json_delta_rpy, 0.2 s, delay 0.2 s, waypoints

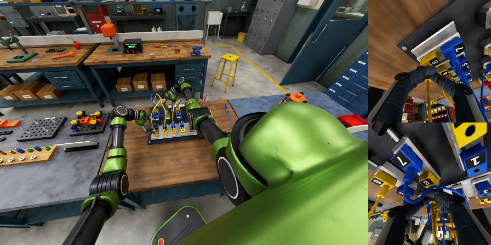R 712 -366 97, -19 51 -84, -87 -48 -9, 0, tips 0 -4 142, 12 -3 141, -12 15 148. L 614 -195 99, -32 -31 -90, 38 -91 18, 0, tips 0 7 143, 12 4 141, -12 -14 147. Base. Head -38 48. Camera 96 -50 732, 52 -41 -75, -61 -79 0

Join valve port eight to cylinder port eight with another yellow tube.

{"right": {"position": {"x": -0.5, "y": 0.1, "z": -10.9}, "rotation": {"roll": 0.0, "pitch": 0.0, "yaw": -0.1}, "thumb": {"thumb_x": 0.0, "thumb_y": 25.1, "thumb_z": -16.5}, "index": {"index_x": 0.0, "index_y": -12.4, "index_z": -7.6}, "middle": {"middle_x": 0.0, "middle_y": -31.2, "middle_z": -16.0}}, "left": {"position": {"x": 0.8, "y": -1.1, "z": -10.7}, "rotation": {"roll": 0.4, "pitch": -0.8, "yaw": -0.2}, "thumb": {"thumb_x": 0.0, "thumb_y": -25.7, "thumb_z": -16.5}, "index": {"index_x": 0.0, "index_y": 11.2, "index_z": -6.8}, "middle": {"middle_x": 0.0, "middle_y": 31.1, "middle_z": -16.1}}, "base": {"forward": 0.4, "left": 0.5, "turn_left": 0.0}, "head": {"pan": 0.1, "tilt": 0.0}}
